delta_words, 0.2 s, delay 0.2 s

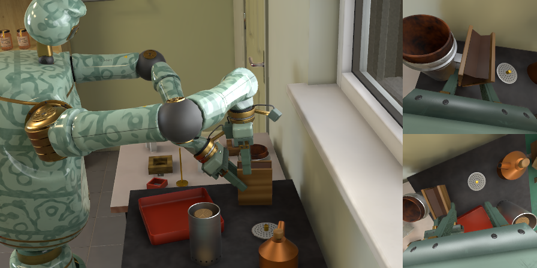R 81 700 1408, 7 100 -2, -7 -1 -100, 67. L 72 806 1506, 70 71 -4, -7 1 -100, 44. Base. Camera 885, -2 40 92, 100 5 0

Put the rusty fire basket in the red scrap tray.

R right 24 away 101 tipright 3 open 10 L right 0 tipaway 0 close 10 B500500500
